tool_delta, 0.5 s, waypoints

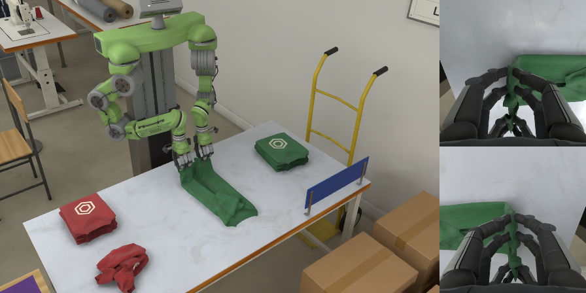R -181 1231 1617, 6 100 -8, -59 9 80, 1, tips 18 -8 146, 18 9 147, -18 10 147, -18 -8 145. L -80 1230 1689, 5 100 -7, 59 -9 -81, 2, tips 18 5 145, 18 -13 146, -18 -11 146, -18 8 146. Base. Camera 1322, 0 57 82, 100 1 0

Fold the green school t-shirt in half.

R499437461509500500499t500531480i500456466m500455466r500540471 L501562461491500500498t500473482i500543470m500543468r500460470 B500500500
